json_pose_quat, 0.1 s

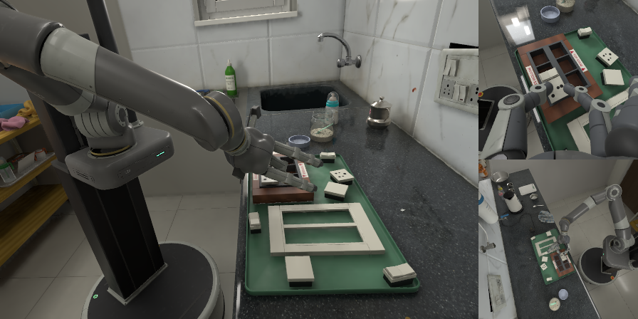R 543 138 86, -3 70 -71, 100 6 2, 18, tips 0 -22 176, 30 124 157, 0 20 178, -30 124 157. Base. Camera 864 -397 444, -54 70 -46, 82 57 -9
{"arm": {"position": [0.543, 0.138, 0.086], "rotation": [0.271, -0.629, -0.677, -0.268], "gripper": 0.018, "thumb": [0.000, -0.022, 0.176], "index": [0.030, 0.124, 0.157], "middle": [0.000, 0.020, 0.178], "ring": [-0.030, 0.124, 0.157]}, "base": [0.000, 0.000, 0.000]}

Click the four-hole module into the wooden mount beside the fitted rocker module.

{"arm": {"position": [0.543, 0.137, 0.085], "rotation": [0.268, -0.660, -0.646, -0.276], "gripper": 0.010, "thumb": [0.000, -0.017, 0.176], "middle": [0.000, 0.015, 0.178]}}
